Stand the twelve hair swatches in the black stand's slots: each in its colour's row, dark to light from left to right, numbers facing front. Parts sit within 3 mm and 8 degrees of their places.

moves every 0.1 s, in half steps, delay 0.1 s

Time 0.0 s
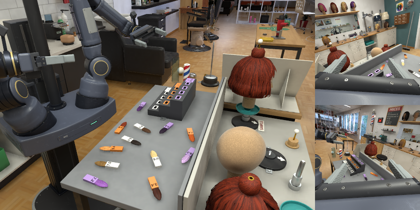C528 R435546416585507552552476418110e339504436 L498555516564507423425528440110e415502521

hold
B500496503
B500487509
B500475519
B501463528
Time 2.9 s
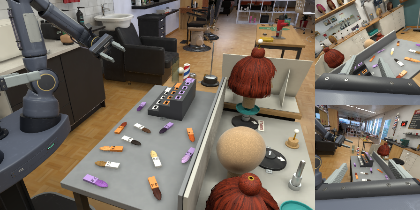C528 R422546381561507579578476442110e325504366 L460566487574520436436552443058e373502484

L547534471531524495500
L545534470531522495500
L548536469531522495500
L545534470529522495500
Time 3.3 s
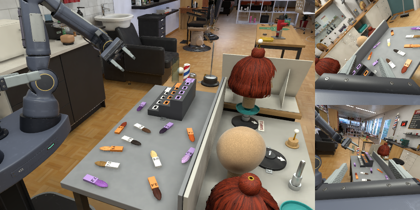C528 R422546381561507579578476442110e325504366 L470573481563533430431565468058e380503492

L547534471531524495500
L547534471531522495500
L546534469531522495500
L545534470531522495500
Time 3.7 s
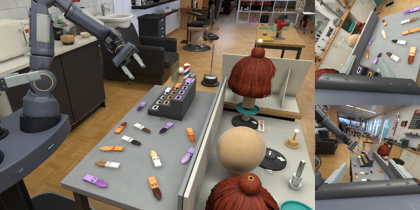C528 R422546381561507579578476442110e325504366 L481581475552547429430571496058e389506498

L545534472531522495500
L547534471531524495500
L545534470529524495500
L545536470531522495500
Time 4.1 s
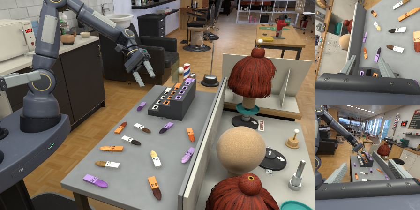C528 R422546381561507579578476442110e325504366 L491589468542561433434571524058e400509502

L545536472531522495500
L545534472531522495500
L545534472531522495500
L545534470531524495500
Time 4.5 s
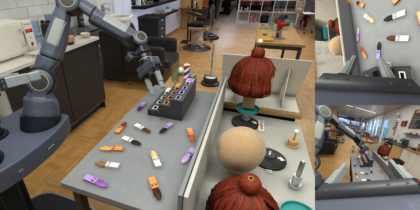C528 R422546381561507579578476442110e325504366 L501597462533575442443565550058e412514502

L545536470531524495500
L545536472529522495500
L545536472529522495500
L545536472531524495500
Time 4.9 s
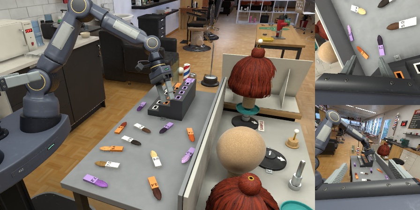C528 R422546381561507579578476442110e325504366 L511605456527585455455553572058e425519497

L545536472531522495500
L544536474532522493500
L542538474532524493500
L542538474529524495500
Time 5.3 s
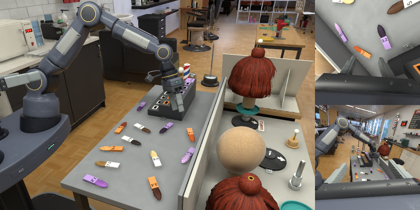C528 R422546381561507579578476442110e325504366 L521613450523593471471535589058e437525487

L542542474529522495500
L539542477531522495500
L529540482531524495500
L518534489527520494500
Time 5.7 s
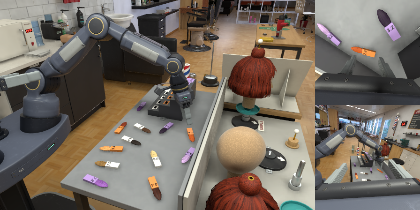C528 R422546381561507579578476442110e325504366 L530622445523597488488515598058e447534475

L508520496516512495500
hold
hold
hold
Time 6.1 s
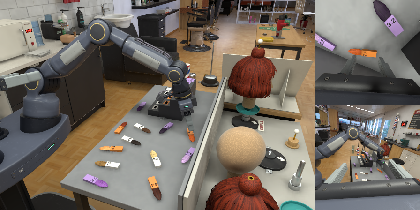C528 R422546381561507579578476442110e325504366 L532626444524597496496505600058e449538469

hold
hold
L497498501
hold
L497498501
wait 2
L499518504
L499538504e513520506
L499538504
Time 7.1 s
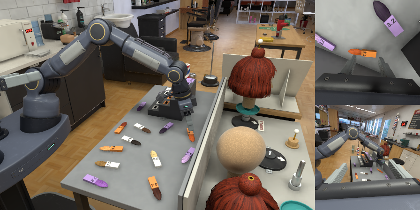C528 R422546381561507579578476442110e325504366 L532627444524597496496505600058e450538469

L499522502
hold
L498502499
hold
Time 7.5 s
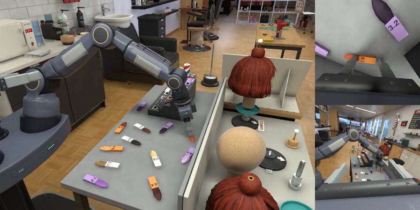C528 R422546381561507579578476442110e325504366 L532633445524597496496505600058e451541470

L498500499500500500485
hold
hold
hold
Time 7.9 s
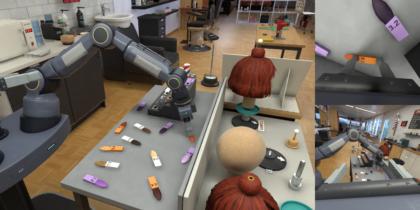C528 R422546381561507579578476442110e325504366 L532633445524597496496505600050e451541470

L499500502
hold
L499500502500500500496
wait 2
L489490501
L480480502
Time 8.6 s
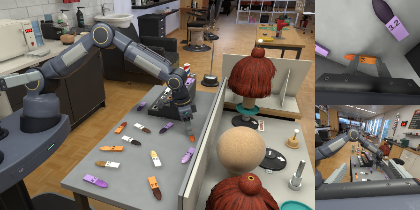C528 R422546381561507579578476442110e325504366 L532633445524597496496506600045e451541470

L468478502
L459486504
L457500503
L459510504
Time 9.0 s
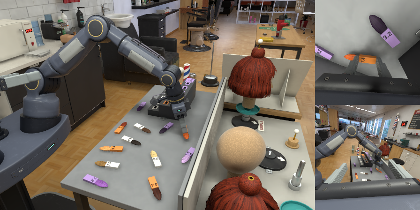C528 R422546381561507579578476442110e325504366 L525630445524597496496505600046e447535471

L474514502
L487512502500500500510
L494506500500500500509
hold
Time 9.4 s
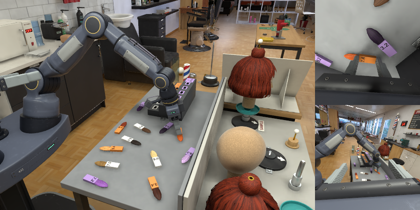C528 R422546381561507579578476442110e325504366 L521633446525597496496505600045e445532472

hold
hold
hold
hold
hold
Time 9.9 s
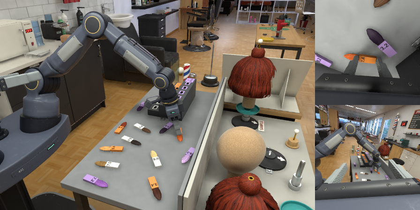C528 R422546381561507579578476442110e325504366 L520633446525597496496505600054e445532472

L500494500500500500504
L500474500
L498456499
L497464501
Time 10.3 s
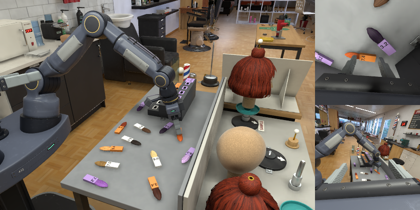C528 R422546381561507579578476442110e325504366 L521630446524597496496505600058e445531472

hold
hold
hold
hold
hold
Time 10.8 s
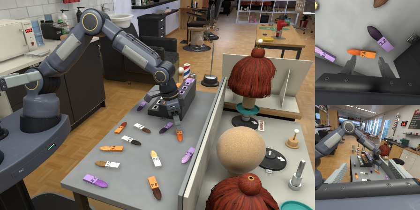C528 R422546381561507579578476442110e325504366 L520627446524597496496505600058e443530472

L483496486501504509484
L467494472505510516500
L452494459507512519500
L443492450505512518500
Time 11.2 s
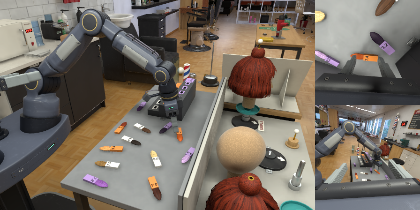C528 R422546381561507579578476442110e325504366 L516626442517599497500503600053e443530471

L435490441504512520500
L428490437506512521500
L426492436507512519500
L425492434505512518500
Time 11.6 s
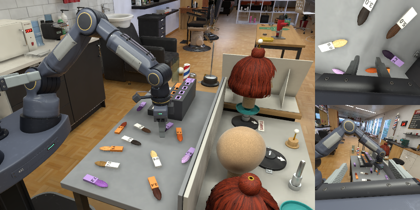C528 R422546381561507579578476442110e325504366 L502625429502600500509499600042e442529466

L425492434504512520500
L425492434504512520500
L426492436506510521500
L425492434505510518500
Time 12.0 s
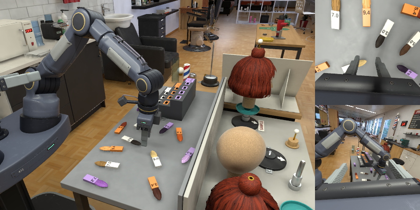C528 R422546381561507579578476442110e325504366 L487623415489599504518498598042e440528458

L425494434505512518500
L424494436504512520500
L425496434506512521500
L428496437505512518500
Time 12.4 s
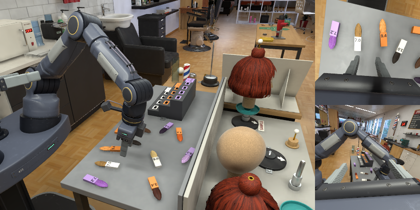C528 R422546380561507579578476442110e325504366 L471622401475596509526497596042e439530449

L425498434504512520500
L427502439504510520500
L432506442504512520500
L443510450505512518500
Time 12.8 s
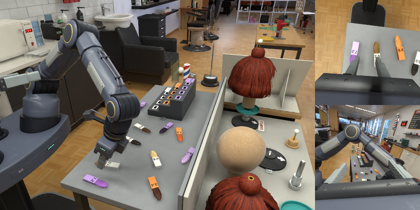C528 R422546380561507579578476442110e325504366 L455622387463591516535498594042e439535439

L459520466505512518500
L475524481505510518500
L488516492502506513500
L496506499
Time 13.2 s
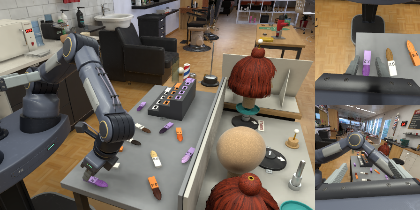C528 R422546380561507579578476442110e325504366 L448627380452585523543500591042e440543430

hold
hold
L499498502
hold
L499498502
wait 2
L501516503
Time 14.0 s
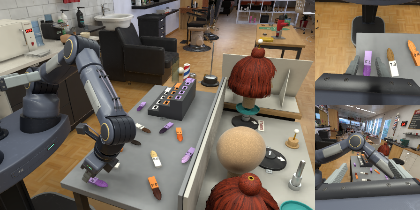C528 R422546380561507579578476442110e325504366 L448627380452585522543501590042e441545429

L503532503501500498500
L503532503
L501518503500498500500
L499508502
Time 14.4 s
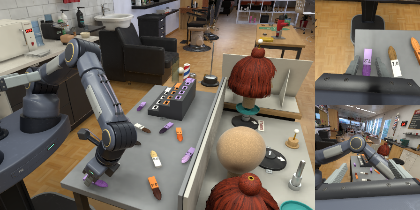C528 R422546380561507579578476442110e325504366 L448632380452585523543500590042e441547428

hold
hold
L499498504500500500460
L499498504500500500460
L499500502500500500460
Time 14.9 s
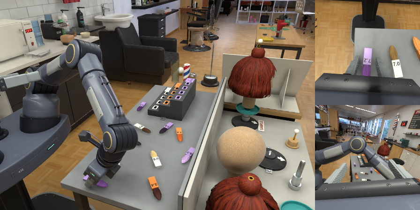C528 R422546380561507579578476442110e325504366 L448633380452585522542500591042e442548428

hold
L497498501500500500465
hold
hold
